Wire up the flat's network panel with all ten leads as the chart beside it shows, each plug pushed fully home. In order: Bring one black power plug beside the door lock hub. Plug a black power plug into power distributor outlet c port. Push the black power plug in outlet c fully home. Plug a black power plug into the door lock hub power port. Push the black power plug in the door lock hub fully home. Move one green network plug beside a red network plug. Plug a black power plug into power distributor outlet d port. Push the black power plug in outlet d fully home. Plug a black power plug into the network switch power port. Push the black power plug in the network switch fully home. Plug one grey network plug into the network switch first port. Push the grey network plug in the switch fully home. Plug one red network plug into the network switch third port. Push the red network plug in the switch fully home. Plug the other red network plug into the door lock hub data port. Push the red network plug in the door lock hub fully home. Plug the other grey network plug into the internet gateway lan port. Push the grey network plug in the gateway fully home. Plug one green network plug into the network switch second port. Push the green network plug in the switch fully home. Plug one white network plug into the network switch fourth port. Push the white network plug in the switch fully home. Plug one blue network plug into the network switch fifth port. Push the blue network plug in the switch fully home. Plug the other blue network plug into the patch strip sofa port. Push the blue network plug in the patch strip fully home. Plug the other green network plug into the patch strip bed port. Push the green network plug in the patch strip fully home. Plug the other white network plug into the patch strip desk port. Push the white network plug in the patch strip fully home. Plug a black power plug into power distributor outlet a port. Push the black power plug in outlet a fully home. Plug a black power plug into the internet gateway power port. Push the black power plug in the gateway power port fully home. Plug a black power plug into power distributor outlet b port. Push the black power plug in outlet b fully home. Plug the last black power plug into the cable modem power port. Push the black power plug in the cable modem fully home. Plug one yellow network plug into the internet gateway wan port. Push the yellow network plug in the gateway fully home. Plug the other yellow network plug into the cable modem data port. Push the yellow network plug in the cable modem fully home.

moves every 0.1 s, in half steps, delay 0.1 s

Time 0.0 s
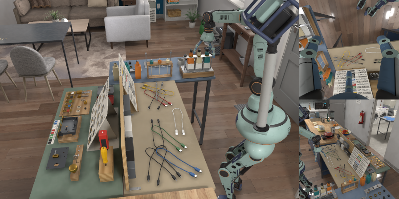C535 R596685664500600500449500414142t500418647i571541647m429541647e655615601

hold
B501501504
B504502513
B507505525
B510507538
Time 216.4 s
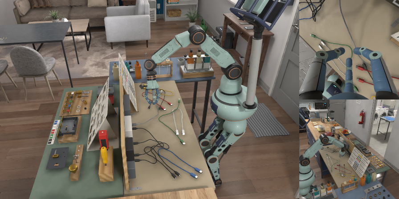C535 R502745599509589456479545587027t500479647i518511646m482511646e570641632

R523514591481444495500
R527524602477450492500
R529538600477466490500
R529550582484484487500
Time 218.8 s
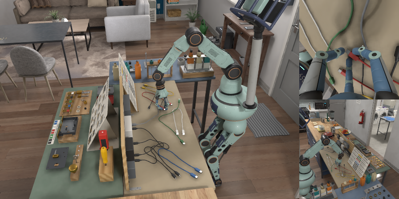C535 R522772618517596478440527575025t500479647i517508645m482511646e567645634

R509502508i503504502
R514502511i503504502
R518502513i502504502
R518500511
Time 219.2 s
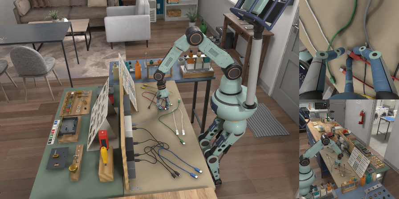C535 R524772620517596478440528575027t500479647i519511647m482511646e568643635

R515500509
R511502506i500501500
R507500505i499501499
R502490500
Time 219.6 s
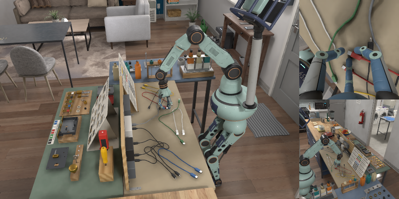C535 R527772621517596478440528575028t500479647i520512648m482511646e569642636

R494478497498500498500i499500499
R492474501493500495500i499499500
R488476510486500489500i499498500
R481478519479500482500
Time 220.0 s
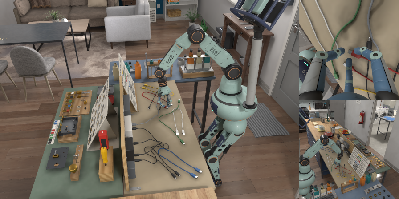C535 R526766622521594473441534573027t500479647i519512647m482511646e569642638

R471480526473500477500
R468486531472500477500
R468492531472500477500
R471494526475500479500
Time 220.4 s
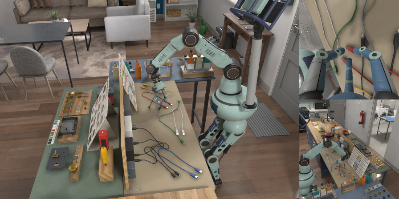C535 R520763627534584457448555565026t500479647i518511647m482511646e563649644

R478498521480500484500
R490500512489500492500
hold
hold
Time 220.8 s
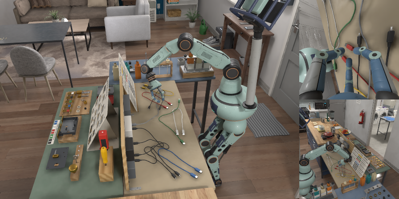C535 R516762630542574448454567558026t500479647i518511647m482511646e556660650

hold
R498500500
R503502494500496500500t500501500m501499500
R511506486498486498500
R516510480497478495500
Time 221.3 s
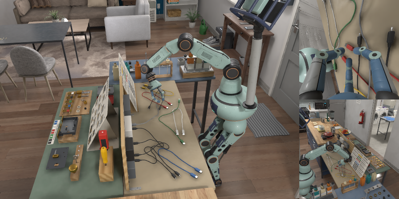C535 R517762630542574448453567558026t500479647i518511647m482511646e556660650

R518518477497472495500
R518524479495472495500
R513526484495474495500
R508524491496478497500
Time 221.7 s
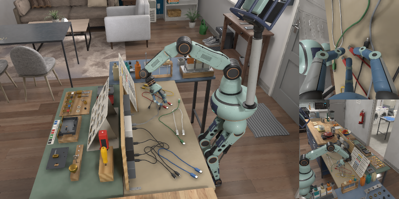C535 R521765625554571455445570546025t500480647i518511647m483510646e553665646

R503520496498484498500
R502514500500492498500
R504514503500496500500
R507514505i499502500
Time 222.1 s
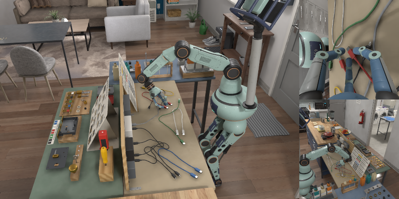C535 R522770624561569461442572537024t500480647i518509646m483510646e551671644

R510514510
R510514512i500505501
R508512512i498510502
R505510509i498513502
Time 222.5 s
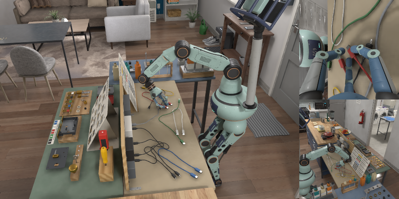C535 R524771626560570461440572536024t500480647i519501645m483510646e551670644

R503510507i498515502
Rt500505500i493509502m504498500
Ri493508502
Rt500505500i493507502
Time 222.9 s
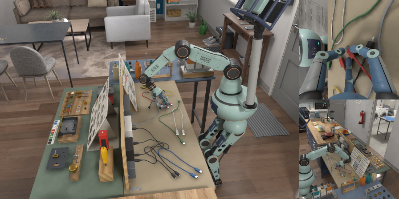C535 R524772627560570461440572536019t500482647i517499645m484508646e551670645

Rt500505500i493506501m504499500
Rt500505500i498509501m500502500
Rt500505500i499509501
Rt500505500
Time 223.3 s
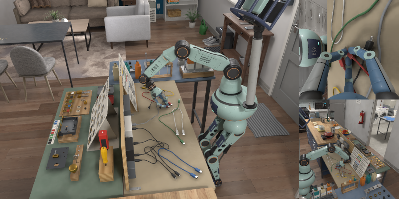C535 R524772627560570461441572536011t500488647i513498645m486507646e551671645

Rt500505500
Rt500503498i494505499m504499498
Rt500507495i487501495m511495495
Rt500511492i481498490m517491490
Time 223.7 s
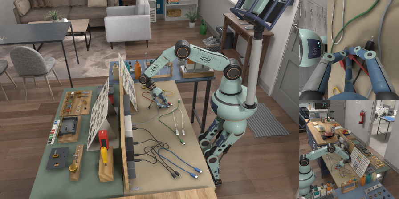C535 R524772627560570461441572536010t500491647i513499645m485507646e551670645

Rt500512493i481498491m518491490
Rt500510494i483499491
Rt500509495i483499492
hold
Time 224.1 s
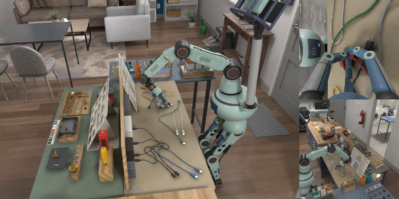C535 R524772627561569461441572537006t500494645i511498644m487506645e551671645

hold
hold
hold
R502502498
R507500495
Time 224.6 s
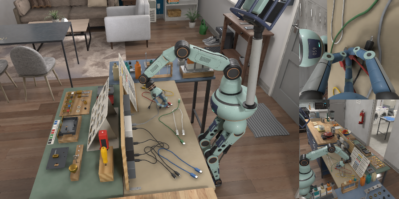C535 R524772627561569461441572537006t500494645i511498644m487506645e550671645

R514500492
R518500489t500510495i482499492m517493491
R518502489
R516502491
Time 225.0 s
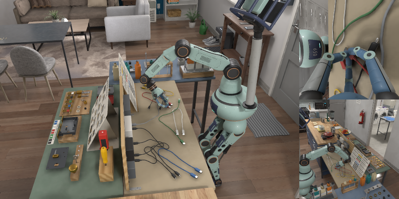C535 R527772626561569461441572537005t500495644i511498644m487507645e552668644

R512502492i482498491m516491490
R507504495t500507496i487497493m512493493
R504504499t500502499i495499498m504498498
Rt500499500i501501500m499501500
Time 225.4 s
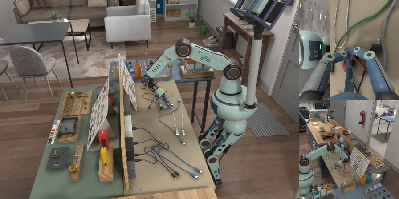C535 R529772624561569462441572537005t500495645i512498644m487507645e552667643

Rt500497500i502502500m497502500
Rt500495500i504503500m496503500
Rt500486501i507509501m491506501
Rt500484501i508510501m490507501
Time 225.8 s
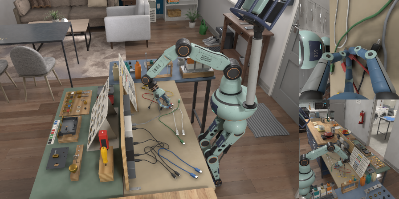C535 R529772624561569462441572537010t500492645i515499645m486508645e552667643

Rt500490501i503509501m489508502
Rt500497501i503506502m490508503
Ri501506502m491508503
Ri500507502m491509503
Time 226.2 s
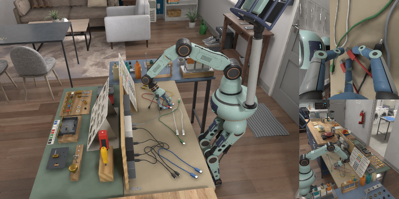C535 R530772624561570462441572537028t500478646i519507645m480510644e552667643

Ri500507502m491509504
Ri499507501m492509504
R498504500t500498500i501508501m490511504
R496502499500498500500i502508501
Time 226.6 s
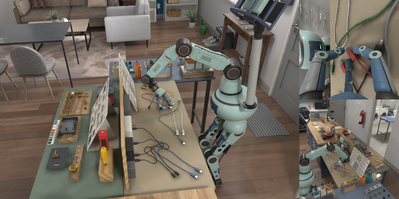C535 R530772624561570462441572537029t500479647i519509646m478511645e552666643

R494500501500496500500i503508501m490512503
R492502501m491512503
R494506501500498500500t500505500i498500501m500505502
R496508501i497497500m504501500
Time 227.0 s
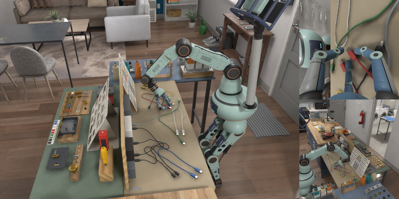C535 R529771624562569463441572536035t500477647i519513646m473513647e552667643

Rt500505500i497497500m506500500
Rt500505500i496497500m507501500
Rt500505500i496498500m506501500
Rt500505500i496498500m505501500
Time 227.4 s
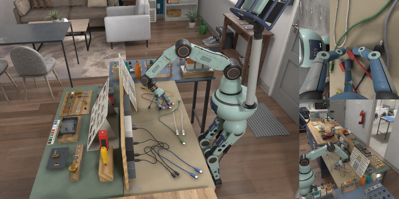C535 R528772624562569463440572536024t500483647i516509646m477509646e552668643

Rt500505500i496498500m505500500
Rt500505500i496498500m504500501
Rt500505500i496498500m504500501
Rt500505500i499500500m500502501
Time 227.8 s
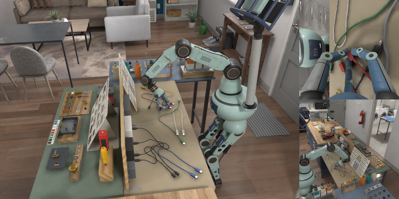C535 R528772624562570463440572536013t500490647i512507647m483508646e552668643

Rt500505500
Rt500503498i494497497m506498498
Rt500507495i486492492m513494494
Rt500511492i481489488m519490489
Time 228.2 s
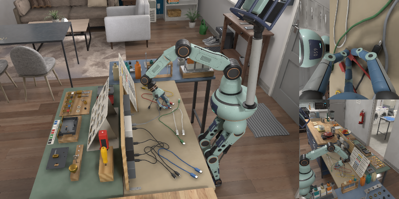C535 R528772624562569463440572535010t500493647i512507647m483508647e552668643

Rt500511493i481490488m519491489
hold
Rt500509495i481492488
Rm519493490
hold
Ri482493489m518494490
R500498500t500508496i482494490m517494491
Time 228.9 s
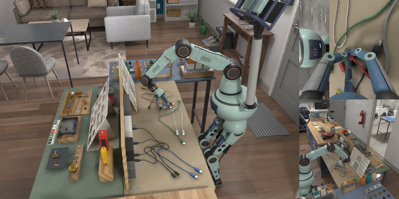C535 R528772624562569463440572535006t500495644i510504646m485506646e552668643

R500494500t500507496i483494490
R500490500t500506497m516494492
R500484500m516495492
R500478500i483494491
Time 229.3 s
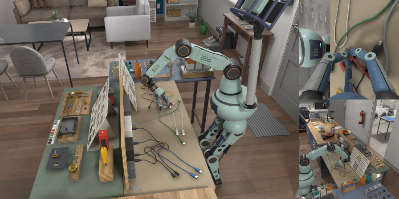C535 R528770624562569463440572535006t500496645i510505646m485507646e552666643

R500472500
R500466500500500502500
R500462500501502504500
R497448495509512508500t500505497i482495490
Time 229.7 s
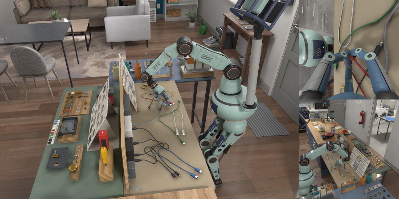C535 R528764624561570463439571536006t500496645i510505647m485507646e555661643

R495436491516526513500
R492434486522538516500
R487440483524548516500
R482450477524552516500
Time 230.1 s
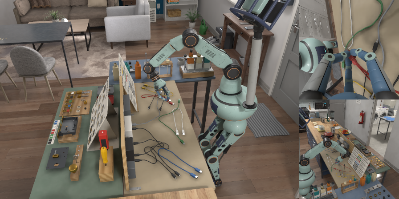C535 R526751622544581461443559558006t500496644i510505647m485507646e567644641

R477458470520554516500
R474468465516556513500
R472476465514558513500
R472482463510558512500t500504498i482495490m517496492
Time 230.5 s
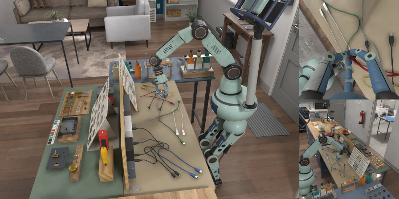C535 R521743616522589461465545582006t500496644i510505647m485507646e576635639

R472486463506558511500
R470490462505558509500
R470494462501558506500i482496490
R470496462497560508500
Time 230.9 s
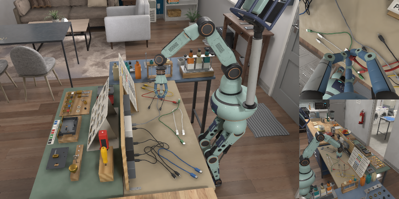C535 R513740607495593463506538592006t500495645i510505647m485507646e585629635

R470498462495560507500t500503499
R472500463493558507500
R472502463491558507500i481496489
R470506462487558506500
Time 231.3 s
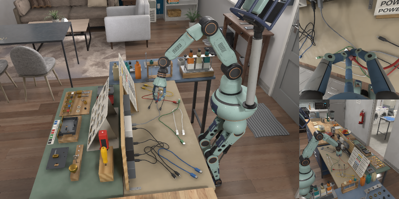C535 R506740600477591465540542582006t500495645i510505647m485507646e587627632

R468508460485558507500
R469514458488554512500
R467518456492548521500
R463522455499538532500m517495491
